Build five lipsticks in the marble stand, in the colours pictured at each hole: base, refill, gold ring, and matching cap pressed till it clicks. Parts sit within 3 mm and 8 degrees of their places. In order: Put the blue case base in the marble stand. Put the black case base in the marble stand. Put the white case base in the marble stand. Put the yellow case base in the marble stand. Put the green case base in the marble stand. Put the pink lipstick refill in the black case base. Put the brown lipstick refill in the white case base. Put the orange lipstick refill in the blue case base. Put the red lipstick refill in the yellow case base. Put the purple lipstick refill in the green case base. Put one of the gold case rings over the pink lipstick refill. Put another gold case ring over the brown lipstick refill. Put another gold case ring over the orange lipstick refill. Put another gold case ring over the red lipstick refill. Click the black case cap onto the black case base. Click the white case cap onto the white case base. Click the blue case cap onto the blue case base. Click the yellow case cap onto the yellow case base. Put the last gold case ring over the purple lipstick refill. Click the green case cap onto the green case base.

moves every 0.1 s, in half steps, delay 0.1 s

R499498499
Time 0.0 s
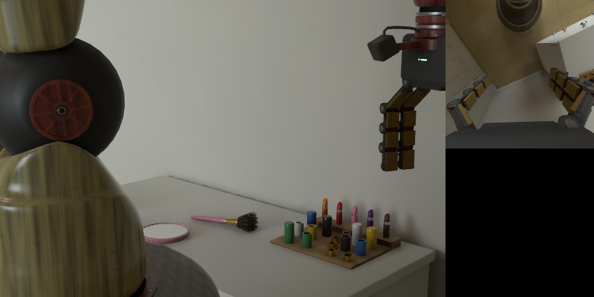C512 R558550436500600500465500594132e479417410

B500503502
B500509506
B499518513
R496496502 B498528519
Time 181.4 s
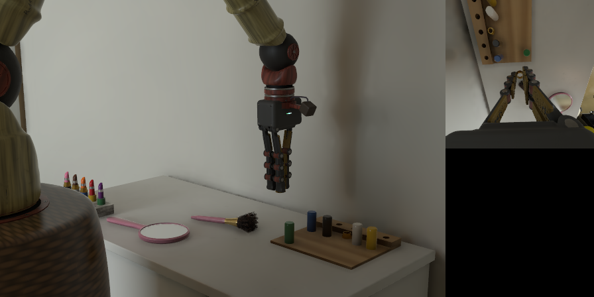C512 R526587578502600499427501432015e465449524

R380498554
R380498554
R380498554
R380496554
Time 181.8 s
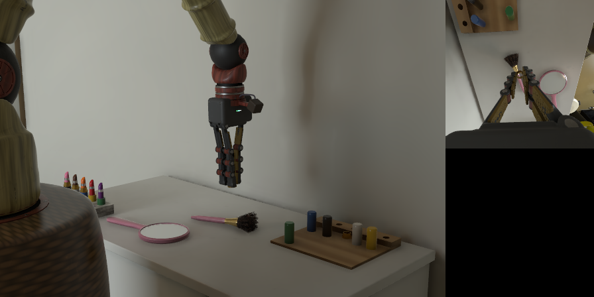C512 R497587591502600499427501432014e452445530

R380496554
R380498554
R380498554
R378498556
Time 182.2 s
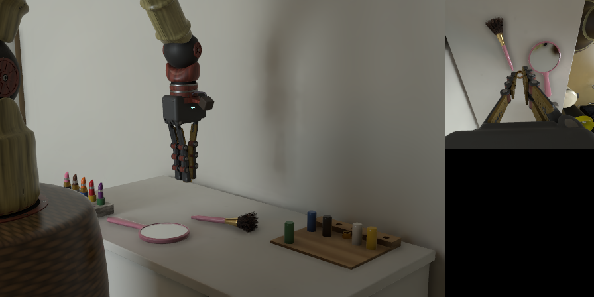C512 R471587603502600499427501432014e439443535

R378496556
R380496554
R381496555
R380496557
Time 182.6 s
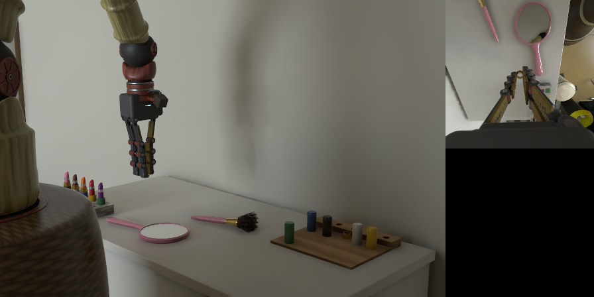C512 R446587615502600499427501432014e427444541

R383498554
R388498551
R405502542
R429508532
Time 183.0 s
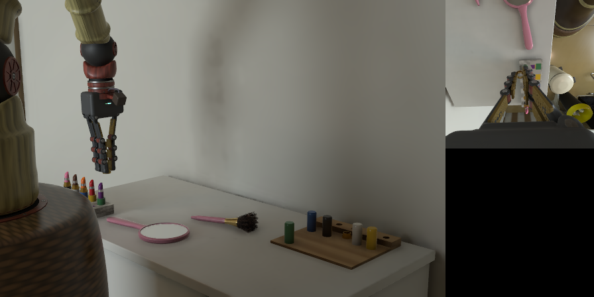C512 R422587626502600499427501431014e415447547

R455514518
R482514508
R496510502
hold
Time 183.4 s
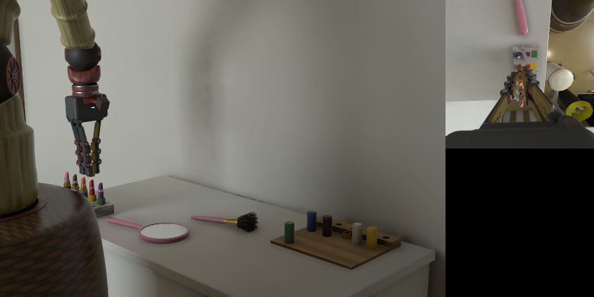C512 R414591630501600499427500432014e410451551

hold
R500496497
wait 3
R501496496
hold
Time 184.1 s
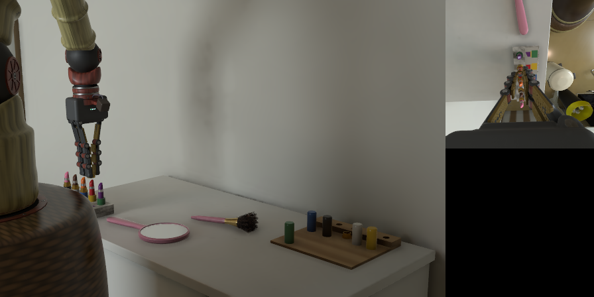C512 R414591630501600499427500432014e410451552

hold
hold
R500498497
R500502497
R500506497
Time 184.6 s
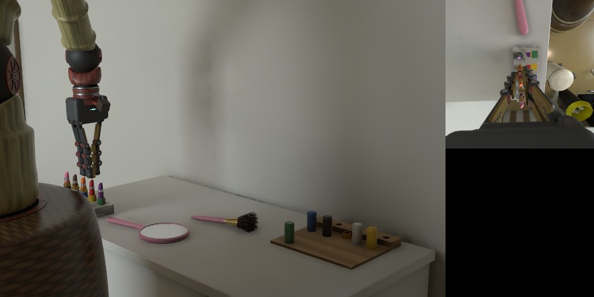C512 R414591630501600499427500432014e410451552

R500506497
R500506497
R500506497
R500508497
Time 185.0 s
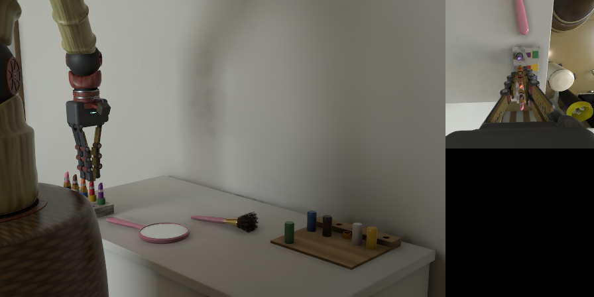C512 R414593630501600499427500432014e410452552

R500508497
R498508496
R498506496
R500506497
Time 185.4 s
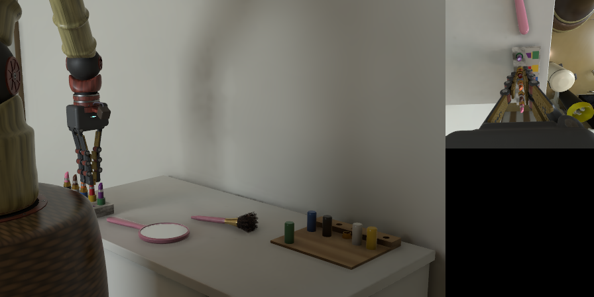C512 R414596630501600499427500432014e410454553

R500506497
R500508497
R500506497
R500506497
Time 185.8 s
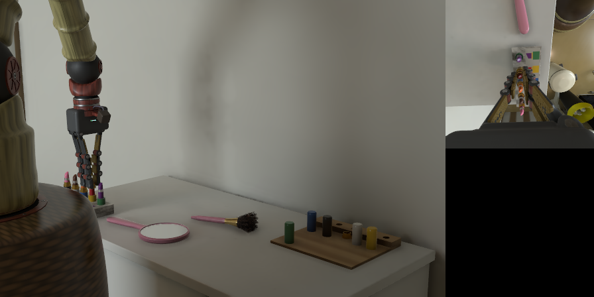C512 R414598630501600499427500432014e410455554

R501506496
R501508496
R500508497
R500508497
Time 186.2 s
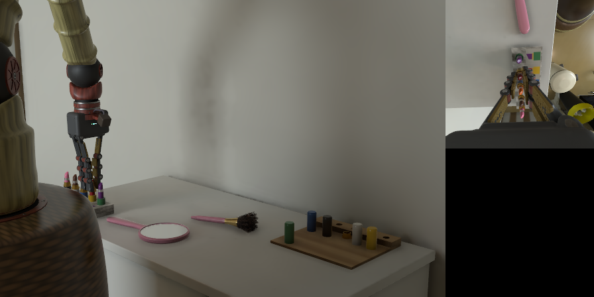C512 R414600630501600499427500432014e410456555

R498506496
R500504497
hold
hold
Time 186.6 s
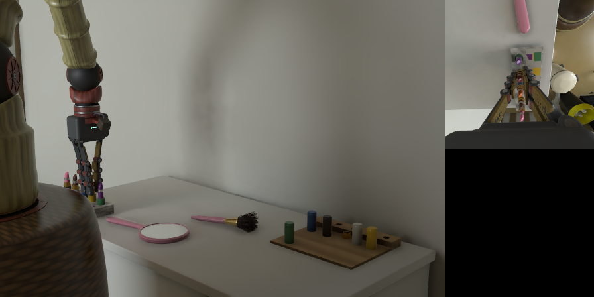C512 R414602630501600499427500431014e410458556

R500496497501500501514
hold
hold
hold
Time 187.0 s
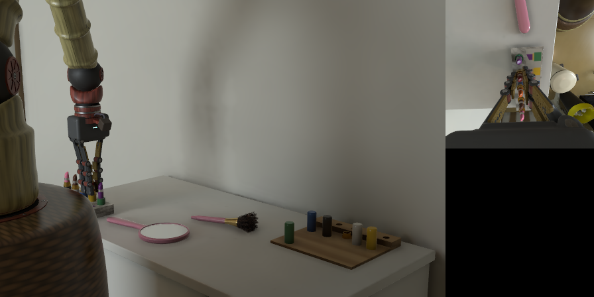C512 R414602630501600500427500431014e410458556

hold
hold
hold
hold
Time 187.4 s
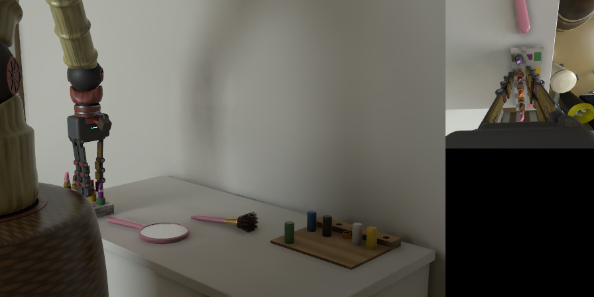C512 R414602630501600500427500431028e410458556

R500494497
R500484497
R500466497
R500440497
R504420496
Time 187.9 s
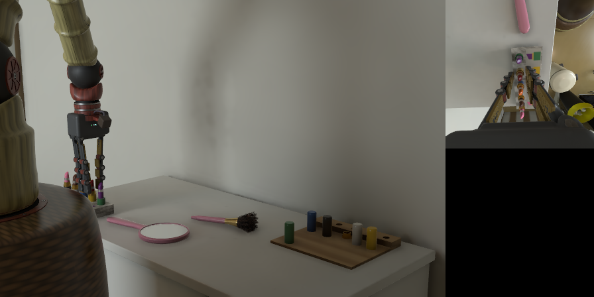C512 R414599630501600500427500432028e410456555

R521420490
R542436479
R574460468
R601478461499500499500
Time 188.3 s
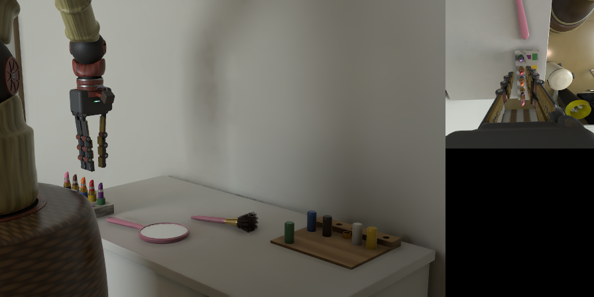C512 R418585628501600500427501431029e412447548

R618492452
R623496449
R623496446
R623496446
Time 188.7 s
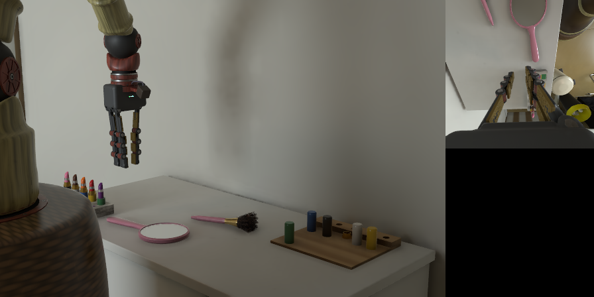C512 R442582619500600500427500431029e423443542

R625496447
R625498447
R625498447
R625498447
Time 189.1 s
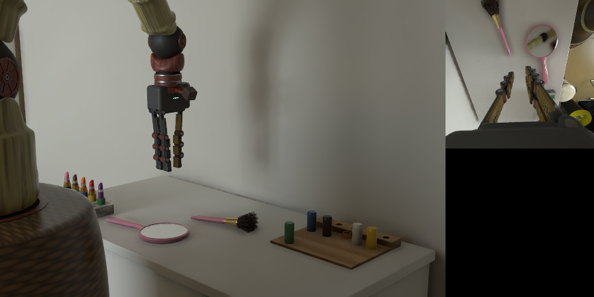C512 R468582608500600500427500431028e436442537

R625498447
R625498447
R626500449
R626502449
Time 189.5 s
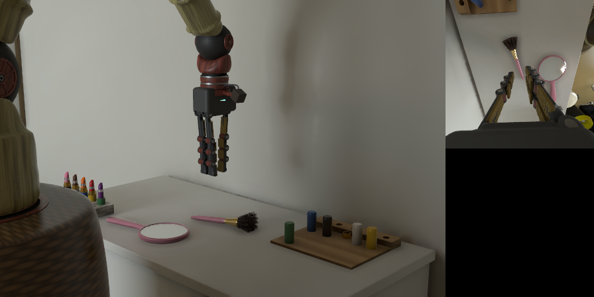C512 R494582598500600500427500431028e449444532

R626504449
R625508447
R623514449
R620520449
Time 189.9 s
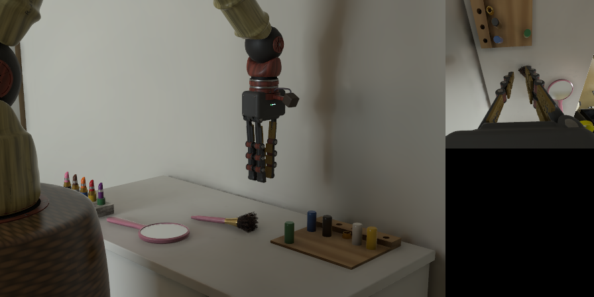C512 R521584587500600500427500431029e463449528

R613532450
R604540458
R574546468
R543544480
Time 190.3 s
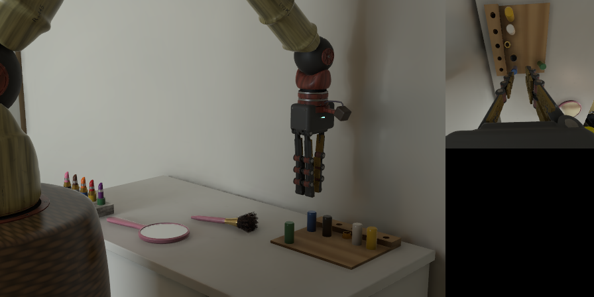C512 R545590578500600500427499431029e477460525

R518534492
R506520497
hold
hold
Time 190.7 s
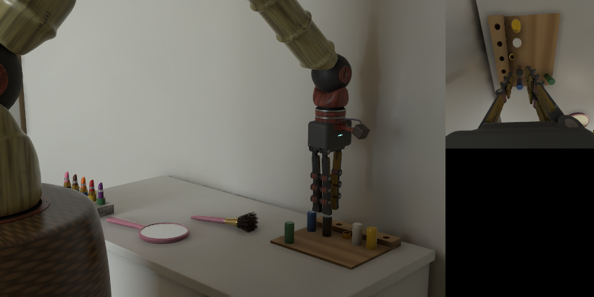C512 R552598575500600500427500431029e482466525

hold
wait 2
R497498500
R497498500
hold
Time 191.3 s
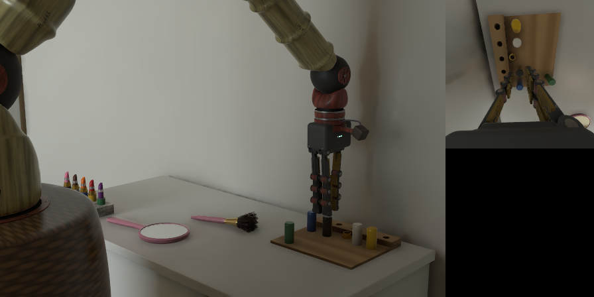C512 R552599575501600500427500432029e482466526

hold
R499506499
R499514499
R497526497
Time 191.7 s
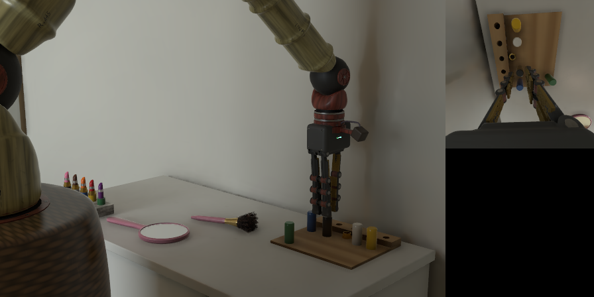C512 R551600575501600500427500431029e482467526

R500530497
R498526496
R499514499
R499504499
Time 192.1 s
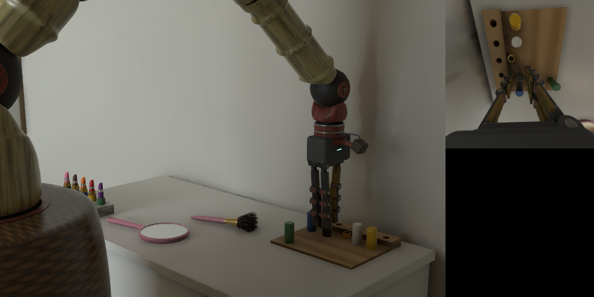C512 R551606575501600499427500431029e484471527

hold
hold
hold
R499496499500500500472
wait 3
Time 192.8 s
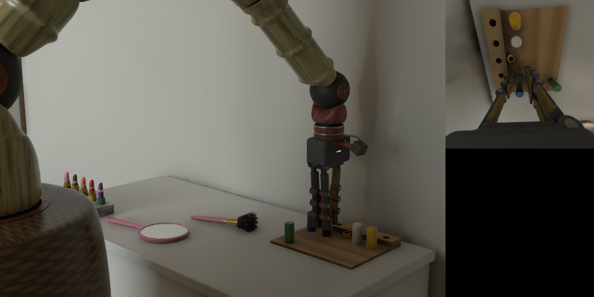C512 R551607575501600499427500431028e484471527

hold
hold
hold
hold
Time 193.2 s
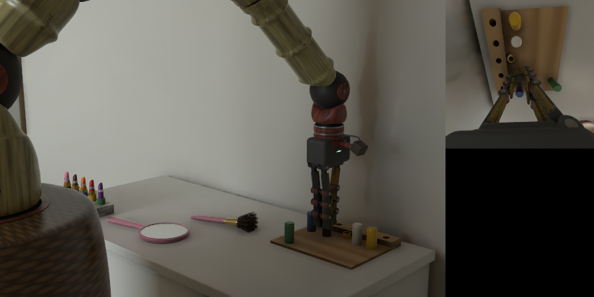C512 R551607575501600499427500431019e484471527

R499490499
R499476499
R493452502
R485424505
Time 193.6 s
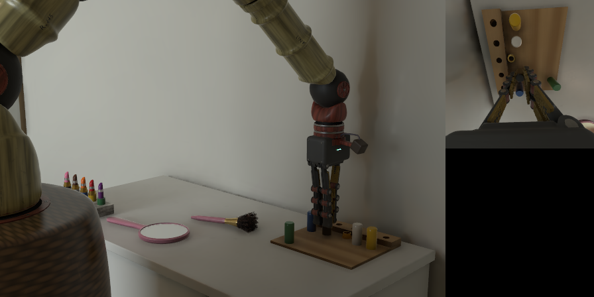C512 R551606575501600500427500431019e483470527

R466408512
R444408524
R419430539500498500500
R397456551
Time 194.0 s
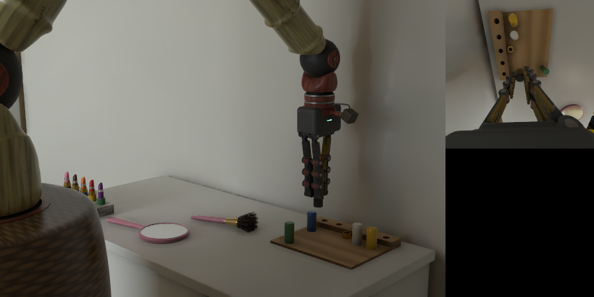C512 R545588578501600500427501432019e476458525

R381480555499496501500
R378490558
R378494558500496503500
R377498557
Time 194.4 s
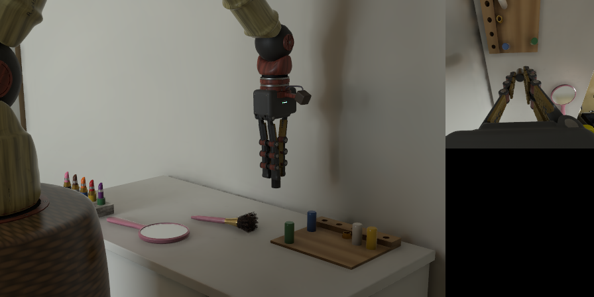C512 R521582590502600499429501430019e462449529

R377498557501496501500
R377496557501496501500
R376496558501496501500
R376498558500496503500
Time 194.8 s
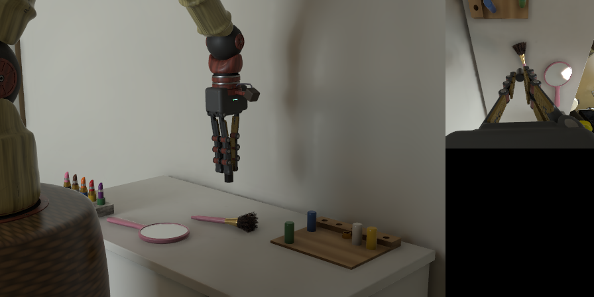C512 R495582603502600499431501428019e449446535

R377496557500494503500
R378496558
R377496557503496503500
R377498557503496503500
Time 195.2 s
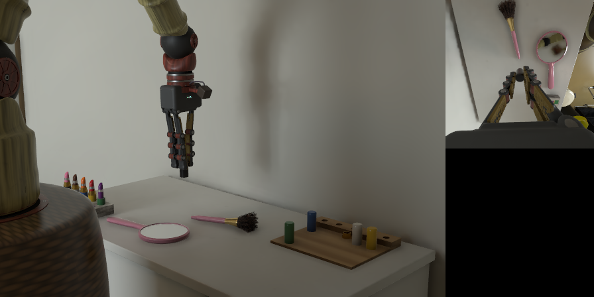C512 R469582615502600499433500426019e436446541

R377496557501494501500
R378496558
R378496558501496501500
R378496558501496501500
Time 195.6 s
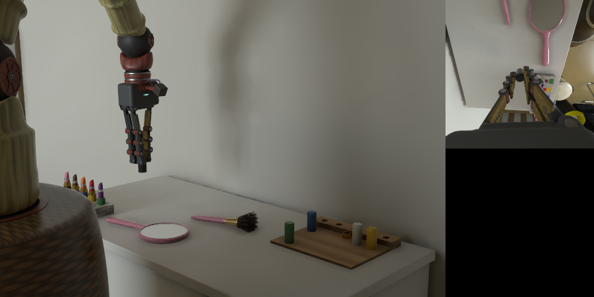C512 R443582628502600499436501424019e423447547

R377496557501496501500
R377498557
R380496557502498504500
R385496554500496503500
